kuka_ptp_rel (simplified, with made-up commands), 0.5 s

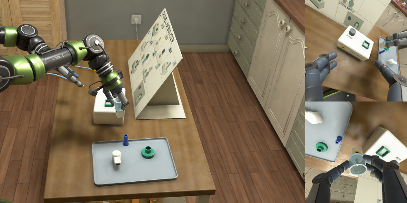R joints -9 7 80 -43 -79 -71, 570 -221 140, 30 1 -95, -4 100 0, 28, tips 0 -22 144, 12 23 146, -12 24 146. L joints -15 -5 83 75 -57 46, 506 -24 152, 56 -43 -71, -27 -90 33, 90, tips 0 54 146, 12 -53 146, -12 -53 146. Torso joints 832. Base. Camera -55 -1148 980, 52 62 -59, 79 -61 6

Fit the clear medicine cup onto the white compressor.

R: PTP_REL {A1 -9.02, A2 9.20, A3 -12.62, A4 2.26, A5 -14.57, A6 23.71}
R: GRIP(13.5)
L: PTP_REL {A1 -0.10, A2 -0.07, A3 0.12, A4 -0.05, A5 0.09, A6 0.07}
L: GRIP(89.9)
